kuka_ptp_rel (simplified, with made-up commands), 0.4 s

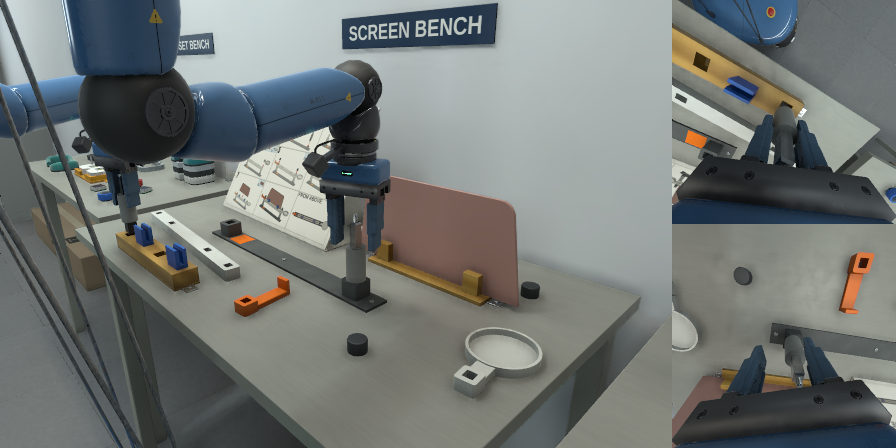R joints 12 -9 105 0 -96 -11, 374 -276 120, 0 0 -100, 1 100 0, 53. L joints 10 -5 100 0 -95 -11, 399 272 110, 0 0 -100, 1 100 0, 32. Torso joints 845. Base. Camera -247 -577 387, 83 45 -33, 47 -88 -2

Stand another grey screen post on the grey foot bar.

R: PTP_REL {A1 16.95, A2 -3.47, A3 -0.37, A4 0.09, A5 3.48, A6 -4.05}
L: PTP_REL {A1 -9.77, A2 7.67, A3 -6.00, A4 0.00, A5 -1.77, A6 9.77}
L: GRIP(0.0)
